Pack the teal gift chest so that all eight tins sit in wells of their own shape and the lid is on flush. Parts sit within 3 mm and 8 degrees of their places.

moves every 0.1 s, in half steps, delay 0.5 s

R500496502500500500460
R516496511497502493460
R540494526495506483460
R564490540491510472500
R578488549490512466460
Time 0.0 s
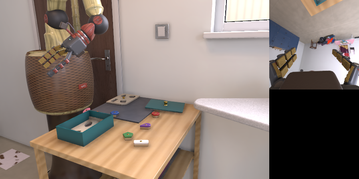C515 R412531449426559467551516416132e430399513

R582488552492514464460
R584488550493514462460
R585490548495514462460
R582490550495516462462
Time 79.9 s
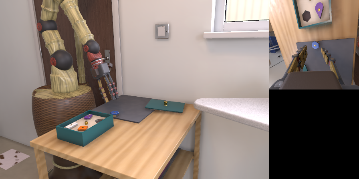C515 R464581514531593479424537553057e388436566

R510536492514500521500
R507534493510500514475
R502530498505500507500
R498524500
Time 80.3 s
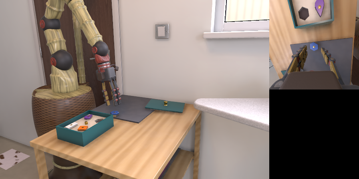C515 R467587512515598490420518557057e401437557

R496514499500500500500
hold
hold
R498498500
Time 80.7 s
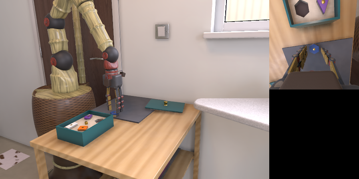C515 R470595510500600500418500558057e416441546

hold
hold
R498468500
R497438495502500500500
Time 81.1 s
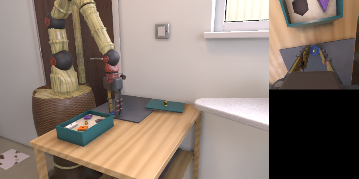C515 R470598510500600501418499558040e419443544

R490414478504496503500
R480414456505494505500
R471434427503492505500
R463460406501492504500
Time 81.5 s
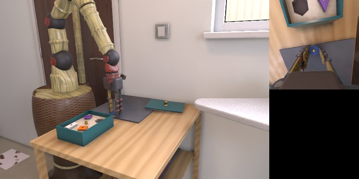C515 R470598510500600501418499558040e419443544

R456486396502492502500
R456498396500492502500
R460512409498492502500
R468520429496492501500
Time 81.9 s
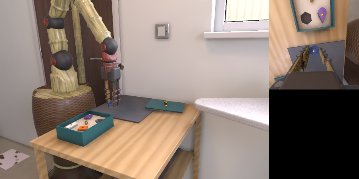C515 R467581504499600503417497555040e411438548

R481520462
R492510486
hold
R500498502500500500500
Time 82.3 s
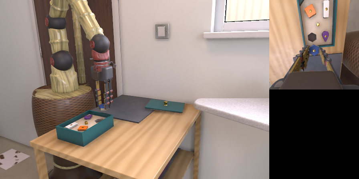C515 R458580482497600504413496550040e411439538

hold
hold
R498518500
R496536499
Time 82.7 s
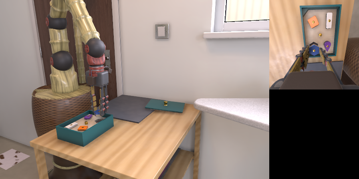C515 R456583476497600503412496548040e411441535

R496540499500502500500
R498524500
R498514500
R498508502
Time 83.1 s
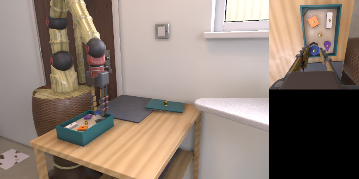C515 R456583476497600503412496548040e412441534

hold
hold
R500500500500500500515
R500500500500500500506
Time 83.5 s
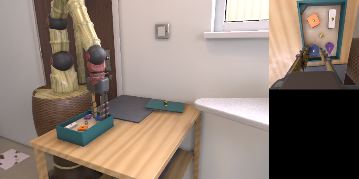C515 R456590476497600503413496549040e414444530

hold
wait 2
R500498500
hold
hold
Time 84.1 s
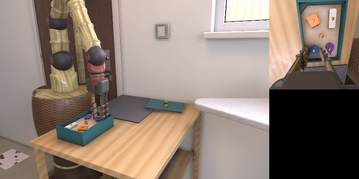C515 R456591476497600503413496549040e415444530

R500468502
R507440507500496498489
R528426526499486494500
R550438548500476490500
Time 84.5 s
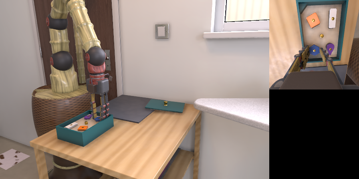C515 R456591476497600503413496549045e415444530

R570458560498468487500
R579478566497464485500
R579496568495462485500
R579500570495464485500
